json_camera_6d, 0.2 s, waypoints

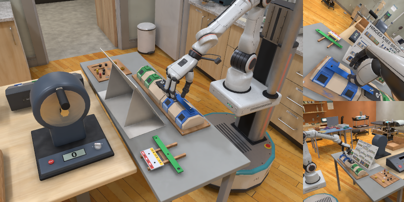R 129 -26 1241, -4 82 58, -89 24 -39, 30, tips 21 40 177, 34 91 178, 9 91 178, -14 58 85, -31 57 77. Base. Camera 825, 2 -81 -59
{"arm": {"position": [0.129, -0.026, 1.241], "rotation": [0.458, 0.529, -0.715, -0.888, 0.237, -0.394], "gripper": 0.030, "thumb": [0.021, 0.040, 0.177], "index": [0.034, 0.091, 0.178], "middle": [0.009, 0.091, 0.178], "ring": [-0.014, 0.058, 0.085], "little": [-0.031, 0.057, 0.077]}, "base": [0.000, 0.000, 0.000]}

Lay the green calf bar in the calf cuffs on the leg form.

{"arm": {"position": [0.123, -0.002, 1.196], "rotation": [0.459, 0.529, -0.714, -0.888, 0.241, -0.392], "gripper": 0.030, "thumb": [0.021, 0.040, 0.176], "index": [0.034, 0.092, 0.178], "middle": [0.009, 0.092, 0.178], "ring": [-0.014, 0.058, 0.088], "little": [-0.031, 0.057, 0.082]}, "base": [0.000, 0.000, 0.000]}
